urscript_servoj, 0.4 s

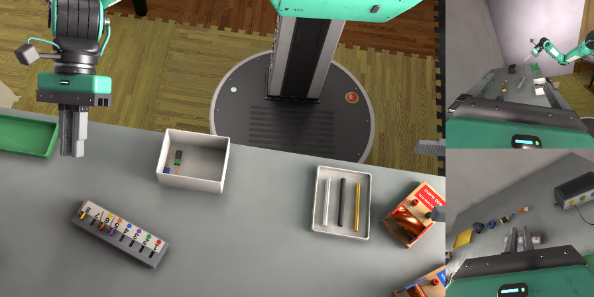R joints -2 53 28 136 -130 79 41, 525 -449 206, 85 0 -53, -16 -95 -25, 11. L joints 45 13 -6 106 101 -86 126, 581 80 322, -3 -100 -7, -93 5 -36, 110. Torso joints 548. Camera 839 -181 903, -43 -3 -90, -8 100 0
servoj([-0.0263, 0.9296, 0.4814, 2.3788, -2.2672, 1.3771, 0.7106]) # right
rq_move(230) # right
servoj([0.7768, 0.2333, -0.0967, 1.8419, 1.7586, -1.4944, 2.2074]) # left
rq_move(0) # left
set_torso([0.548])

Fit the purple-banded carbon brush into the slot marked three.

servoj([0.4087, 0.9965, -0.1273, 2.2603, -2.4212, 1.6248, 0.9400]) # right
